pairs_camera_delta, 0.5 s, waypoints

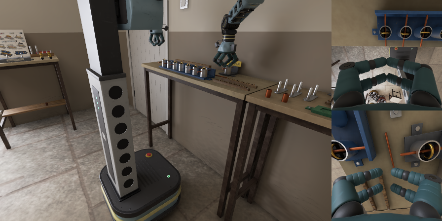R 311 -225 909, 0 90 43, 90 -18 39, 13, tips 19 -15 109, 19 15 109, -19 15 109, -19 -15 109. L -59 -420 1131, 1 90 43, 57 35 -75, 0, tips 19 6 109, 19 -7 109, -19 -7 108, -19 6 108. Base. Camera 1063, -1 -90 -43

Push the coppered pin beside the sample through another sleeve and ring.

R: position x=+28 y=+42 z=+16 rotation rx=-0.1 ry=-11.9 rz=-6.3 grip=-1 thumb thumb_x=+0 thumb_y=+0 thumb_z=+0 index index_x=+0 index_y=+0 index_z=+0 middle middle_x=+0 middle_y=+0 middle_z=+0 ring ring_x=+0 ring_y=+0 ring_z=+0 | L: position x=+0 y=+0 z=+0 rotation rx=+0.0 ry=+0.0 rz=+0.1 thumb thumb_x=+0 thumb_y=-1 thumb_z=-1 index index_x=+0 index_y=+1 index_z=-1 middle middle_x=+0 middle_y=+1 middle_z=-1 ring ring_x=+0 ring_y=-2 ring_z=-1 | base forward=+0 left=+0 turn_left=+0.0
